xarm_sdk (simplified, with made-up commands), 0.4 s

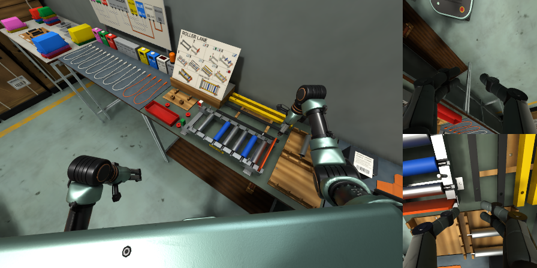R 522 -451 119, 0 0 -100, 71 -70 1, 38, tips 0 -28 146, 12 27 146, -12 27 146. L 330 270 129, 21 0 -98, -15 99 -3, 36, tips 0 27 145, 12 -26 146, -12 -26 147. Base. Camera 124 -6 731, 55 -5 -83, -8 -100 0
right.set_servo_cartesian([522.5, -451.1, 119.1, 179.6, 0.0, 45.2])
right.set_gripper_position(254)
right.move_thumb(0.0, -27.8, 145.6)
right.move_index(11.5, 27.1, 146.4)
right.move_middle(-11.5, 26.7, 146.5)
left.set_servo_cartesian([330.4, 269.7, 129.3, -178.2, 11.7, -170.8])
left.set_gripper_position(242)
left.move_thumb(0.0, 27.2, 145.3)
left.move_index(11.5, -25.6, 146.5)
left.move_middle(-11.5, -26.1, 146.7)
base.move(0.0, 0.0, 0.0)

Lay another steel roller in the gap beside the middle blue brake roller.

right.set_servo_cartesian([501.1, -517.1, 119.5, 180.2, 0.2, 78.0])
right.set_gripper_position(253)
right.move_thumb(0.0, -27.8, 145.7)
right.move_index(11.5, 26.7, 146.4)
right.move_middle(-11.5, 26.6, 146.4)
left.set_servo_cartesian([330.2, 269.6, 129.4, -178.3, 11.8, -170.8])
left.set_gripper_position(243)
left.move_thumb(0.0, 27.3, 145.2)
left.move_index(11.5, -26.2, 146.4)
left.move_middle(-11.5, -26.1, 146.6)
